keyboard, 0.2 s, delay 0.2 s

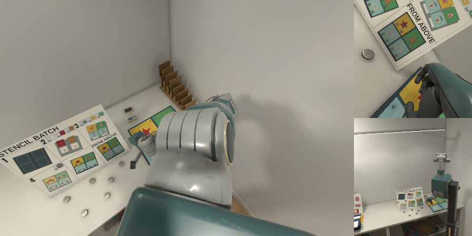R -201 740 303, 3 99 17, -84 -7 54, 26, tips 17 18 107, 16 75 108, 7 43 74, -10 40 66, -21 39 59. Base. Head -77 57. Camera 786, 0 84 55, 100 0 0

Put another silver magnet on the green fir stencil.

> a28 r1 s23 i1 q11 l1
